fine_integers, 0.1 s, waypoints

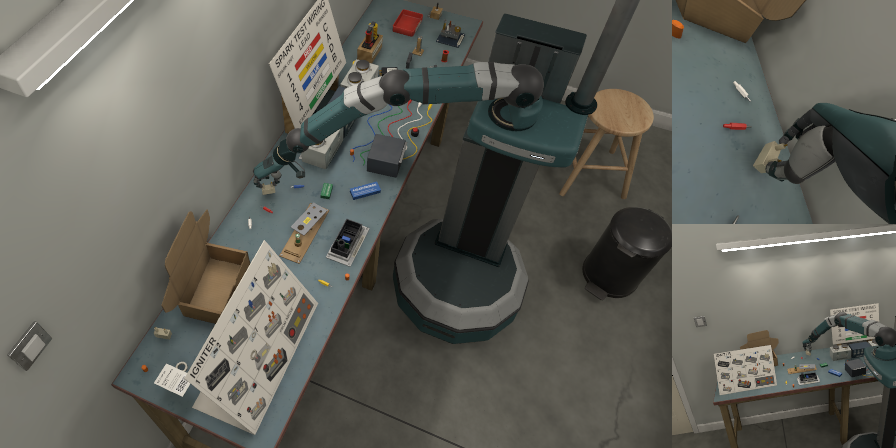R 357 -678 60, -13 -9 -99, 57 -82 0, 18, tips 15 24 124, 15 71 126, 6 44 66. Base. Camera 1400 46 1614, -52 -24 -82, -41 91 0
35731,-67766,5984,29437,9245,-2300,1843,1512,2379,12444,1543,7086,12576,614,4359,6571,0,0,0

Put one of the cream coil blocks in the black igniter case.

35717,-67739,6402,29416,9309,-2208,373,1618,3096,12270,1617,6312,12445,614,4459,6371,0,0,-8
